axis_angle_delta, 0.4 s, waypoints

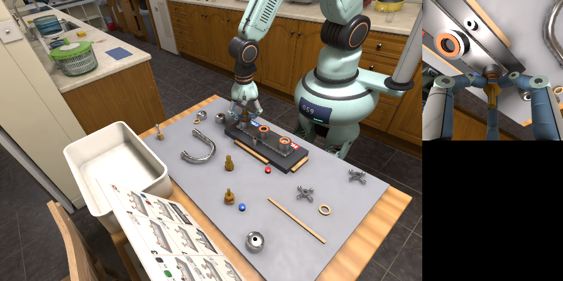R 402 -100 954, 0 0 -100, 25 -97 0, 20, tips 0 -19 132, 16 8 132, -15 9 132. Base. Camera 896 406 1472, -41 -63 -66, -77 62 -12

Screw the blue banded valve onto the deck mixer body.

position: -0.1 0.1 0.0; rotation: 0.01 0.00 -1.00 52.2; gripper: 0.6; thumb: 0.0 1.1 -0.6; index: -1.9 -0.5 -1.2; middle: 1.4 -1.4 -1.3
base: 0.0 0.0 0.0
